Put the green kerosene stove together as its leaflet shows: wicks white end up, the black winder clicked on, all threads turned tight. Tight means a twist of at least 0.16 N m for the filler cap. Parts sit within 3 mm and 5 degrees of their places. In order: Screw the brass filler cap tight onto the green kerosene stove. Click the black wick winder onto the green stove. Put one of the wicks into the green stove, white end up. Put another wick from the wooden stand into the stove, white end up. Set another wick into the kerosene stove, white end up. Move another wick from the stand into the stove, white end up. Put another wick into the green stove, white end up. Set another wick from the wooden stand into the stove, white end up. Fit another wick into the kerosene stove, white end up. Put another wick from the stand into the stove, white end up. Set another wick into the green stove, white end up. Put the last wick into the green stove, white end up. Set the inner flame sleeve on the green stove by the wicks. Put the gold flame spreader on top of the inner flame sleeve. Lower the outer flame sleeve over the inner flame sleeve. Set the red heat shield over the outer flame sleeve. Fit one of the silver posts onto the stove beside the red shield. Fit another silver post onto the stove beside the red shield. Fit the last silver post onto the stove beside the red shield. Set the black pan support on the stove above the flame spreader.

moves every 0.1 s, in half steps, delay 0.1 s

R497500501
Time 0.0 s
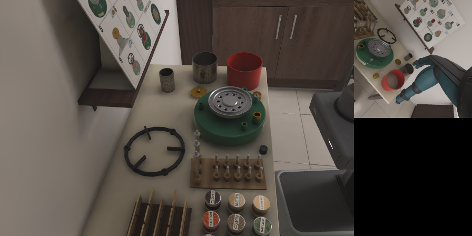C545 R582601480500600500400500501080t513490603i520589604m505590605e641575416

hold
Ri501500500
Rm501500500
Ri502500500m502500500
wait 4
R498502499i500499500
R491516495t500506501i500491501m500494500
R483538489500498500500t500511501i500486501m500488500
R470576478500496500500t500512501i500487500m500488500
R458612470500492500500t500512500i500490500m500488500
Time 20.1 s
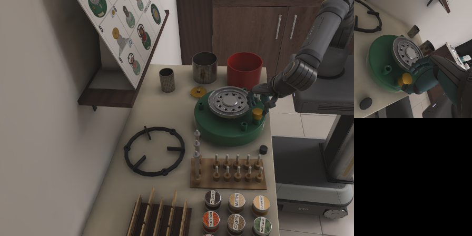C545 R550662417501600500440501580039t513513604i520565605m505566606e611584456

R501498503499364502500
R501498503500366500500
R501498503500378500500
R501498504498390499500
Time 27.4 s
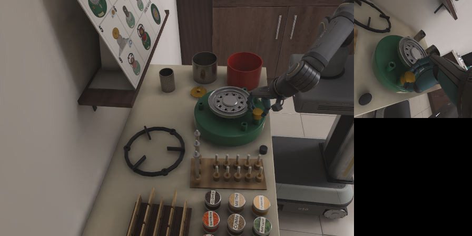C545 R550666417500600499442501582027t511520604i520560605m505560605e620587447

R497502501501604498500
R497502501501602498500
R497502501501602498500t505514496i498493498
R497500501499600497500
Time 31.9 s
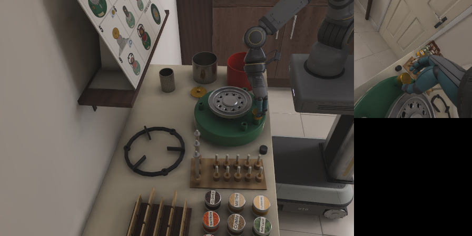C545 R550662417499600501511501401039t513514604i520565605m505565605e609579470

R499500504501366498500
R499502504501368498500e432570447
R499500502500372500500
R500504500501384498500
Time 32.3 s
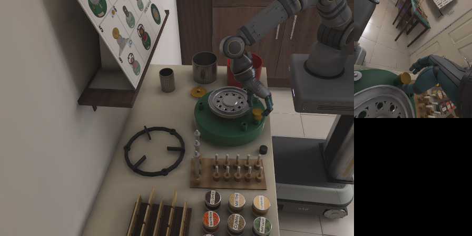C545 R550662417499600500577501437039t513514604i520565605m505565605e596589461

R500508500501402498500
R501516503501428498500
R501518503500454500500
R501516503500474500500
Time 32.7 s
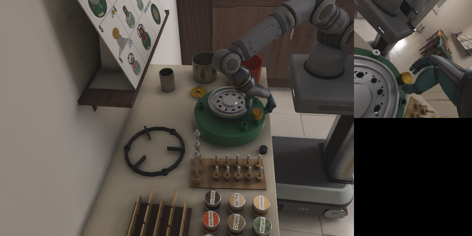C545 R550663417500600500600500492039t513514604i520565605m505565605e589599455

hold
hold
hold
hold
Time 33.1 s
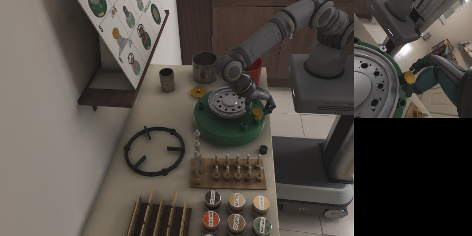C545 R550665417500600500600500503039t513514604i520565605m505565605e588601453

hold
Re495498509
Re489498519
Re482498525
R499500502t500503500i500497500m500496500e482500525
Rt500509500i500491500m500491500e486500520
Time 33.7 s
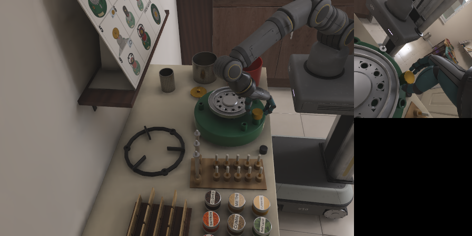C545 R550666417500600500600500503039t513514604i520565605m505565605e587600456

R499502502t500502500i500499500m500499500
Rt500507499i500498499m500498499
R499500502499504502500t501510498i499495499m500496498
R499500502499520502500t501513497i499494499m500494498
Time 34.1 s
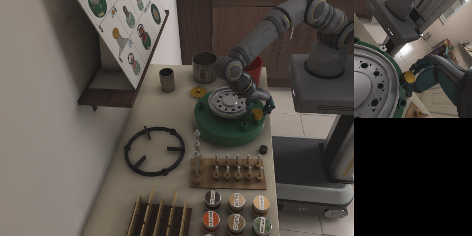C545 R550666417500600500600500503030t513518604i520562605m505561605e585600458

R499498502500540500500t501513497i499493499m500494498
R499500502500562500500i499492499m500494499
R499498502500578500500
R501498503500590500500m500494499
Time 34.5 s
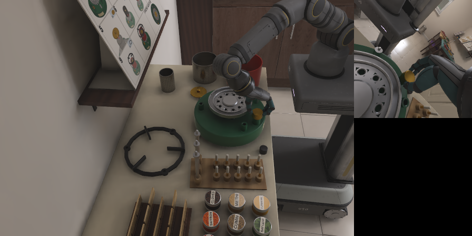C545 R550666417500600500599501485027t513520604i520561605m505560604e586598460

R501500504498598499500
R501500504498600499500
R499500504498602499500
R499500502500600500500
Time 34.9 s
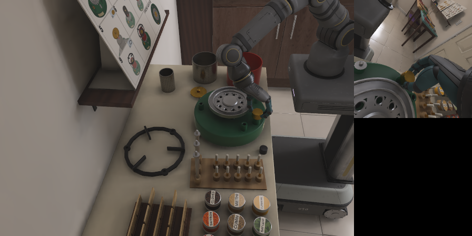C545 R550666417500600500577500437027t512520604i520560605m505560605e591590467

R499500502500600500500
R501500503500600500500
R501500503500600500500
R501500503500602500500
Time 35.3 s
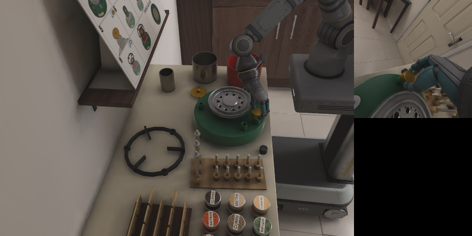C545 R550666418500600501530501405027t512520604i520560605m505560605e601582472

R499500502500600500500
R501500503500600500500
R501500503500596500500
R501500503502588501500
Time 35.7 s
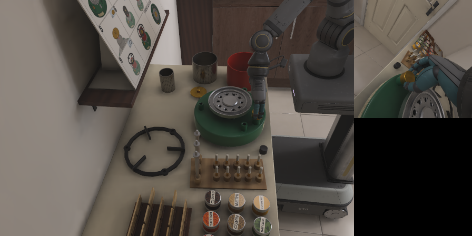C545 R550666418501600501473501404027t512520604i520560605m505560605e612577476

R499500502501576503500
R499500502499568502500
R500500500499562502500e526498486
R500500500498560499500
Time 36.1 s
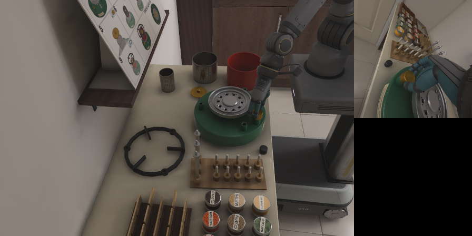C545 R550666418500600501432501427027t512520604i520561605m505560605e619575477

R500500500500558500500
R500500500500568500500t504513497
R500500500502578501500
R498500499502590501500
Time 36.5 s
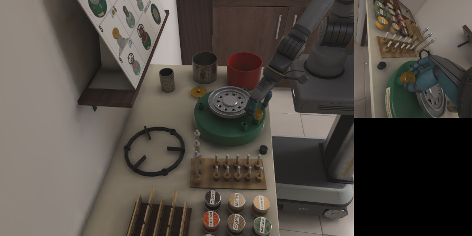C545 R551666418501600500411501454027t511521604i520561605m505561605e622575474

R498500499501598503500
R498500499501602503500
R498500499502604501500
R498500499502604501500
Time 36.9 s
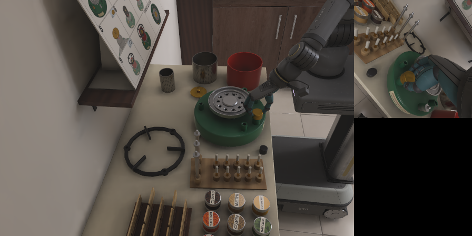C545 R551666418501600499400501505027t513520604i520561605m505560605e624577466

R497500501503602499500
R499502502501602498500
R499502502501602498500
R497502501501602498500
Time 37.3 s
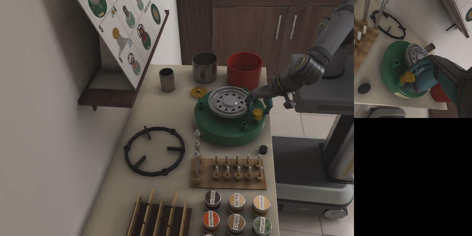C545 R551666417500600500419500559027t512520604i520560605m505560605e624583452

R498500499501602498500e466564430
R498500499501602498500
R497500501500602500500
R497502501501602498500
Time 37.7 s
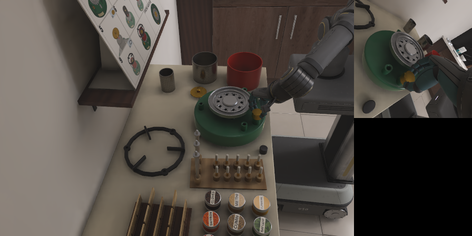C545 R551666417500600500466500594027t513520604i520560605m505560605e620593441

R497502501499602497500e439564469
R497500501499598497500
R497500501499590497500
R497500501499578497500
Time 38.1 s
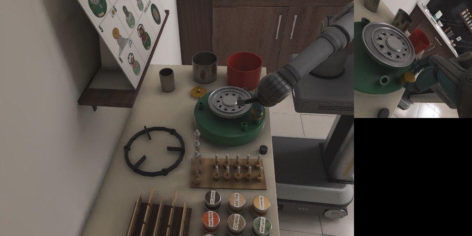C545 R550666417499600500523500597027t513520604i520560605m505560605e610603435

R497500501499562497500
R499500502499544497500
hold
hold
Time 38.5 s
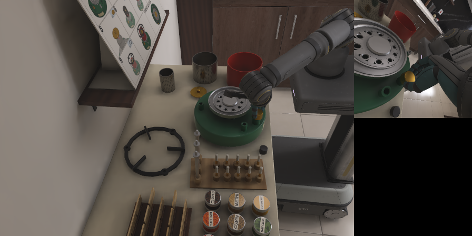C545 R550666417499600500558501581027t513520604i520560605m505560605e603608435

hold
hold
Rt502507499i500496499m500497499
R499496502t499500500i500499500m500499500
R499488502500494500500t500499500i500501500m500501500
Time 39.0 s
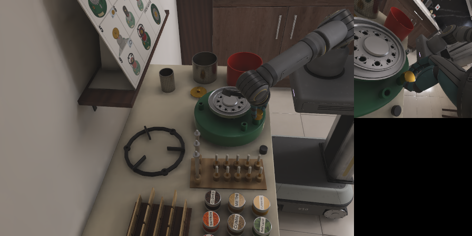C545 R550666417500600500561500579028t513520604i520561605m505560605e602608436

R499480502500484500500t500499500i500502500m500502500
R499476502500466500500t500498500i500502500m500502500
R499480502500444500500t500497500i500503500m500503500
R500486500500418500500t500496500i500503500m500503500
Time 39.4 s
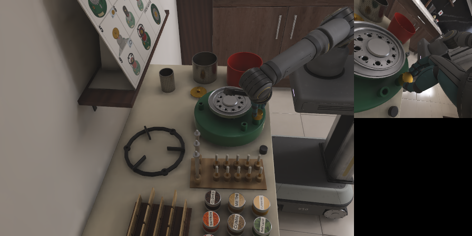C545 R550663417500600500552500585032t513518604i520563606m505562605e603607436

R502492501500398500500t500496500
R502496501500382500500
R501498503500376500500
R501498503500372500500
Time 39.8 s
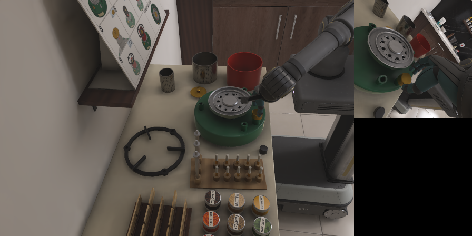C545 R550662417500600499497501600039t513514604i520565606m505565605e613599437

R501500503500372500500
R501500503499370502500
R501500503499370502500
R501500503499372502500
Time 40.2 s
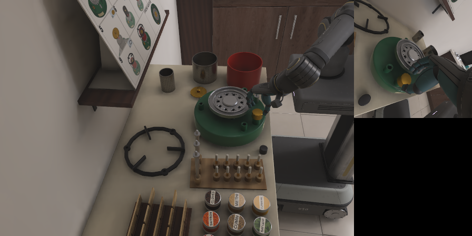C545 R550662417501600500431501572039t512513604i520565606m505565605e624587447

R501500503500372500500
R502500501500372500500
R501500503500376500500
R501498503499392502500
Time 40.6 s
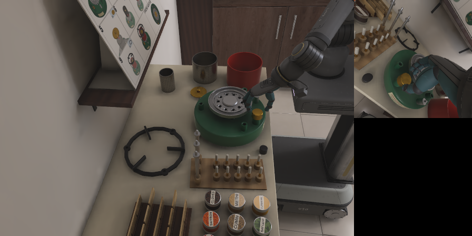C545 R550662417501600501400501506039t512513604i520565606m505565605e625577465

R499498504498410499500
R499498502498424499500
R497498503498430499500
R496498505499434502500
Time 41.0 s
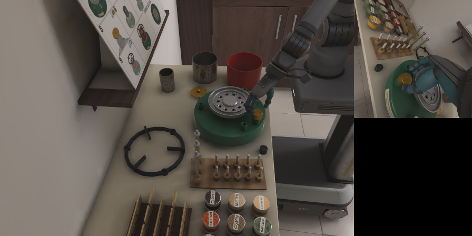C545 R551662417501600501411501455039t512513604i520565606m505565605e623575476

R496498505499436502500
R497498503499436502500
R499502502500436500500
R498508499500434500500
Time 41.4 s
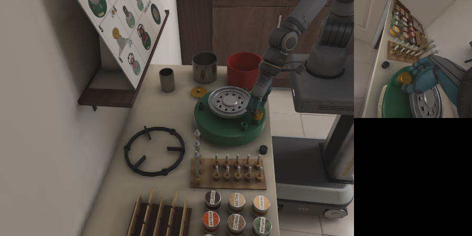C545 R551663418500600501433501426039t512513604i520565606m505565605e621575477

R498514499498442499500
R498518499497458501500
R498516499497476501500
R499510502
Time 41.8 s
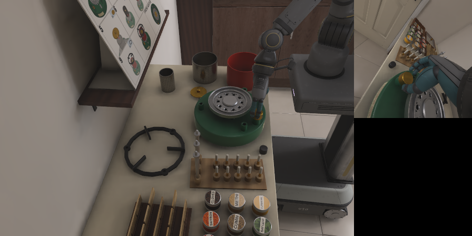C545 R550665418500600501458501409039t512513604i520565606m505565605e617576474

hold
hold
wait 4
R499500502t500503500i500497500m500497500e495500507
R499502502t500509500i500491500m500492500
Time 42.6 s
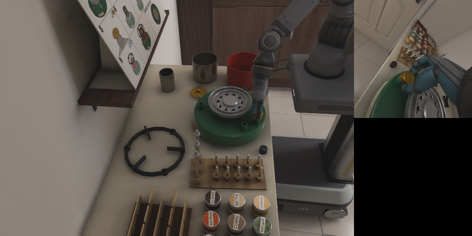C545 R550666418500600500460500408039t512513604i520565606m505565605e616576474

Rt500503500i500499500m500499500
R499500502500502500500t501507499i500497499m500497499
R501500503500516500500t501511497i499495498m500496498
R501500503500534500500t501514497i499493499m500494498
